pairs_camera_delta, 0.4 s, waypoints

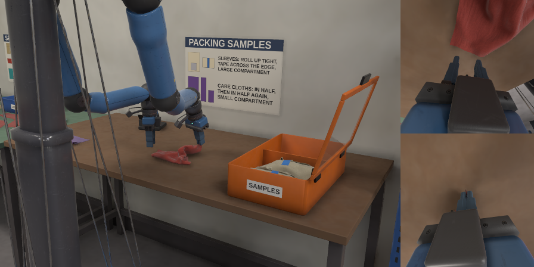R 2 34 1767, 19 83 52, 73 23 -65, 3. L -214 40 1747, 0 96 28, -6 28 -96, 38. Base. Camera 560, 0 -96 -27

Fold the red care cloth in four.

R: position x=+0 y=+0 z=+0 rotation rx=+0.0 ry=+0.1 rz=+0.0 grip=-2 | L: position x=+25 y=+17 z=+11 rotation rx=-0.3 ry=+3.1 rz=+0.9 | base forward=+0 left=+0 turn_left=+0.0
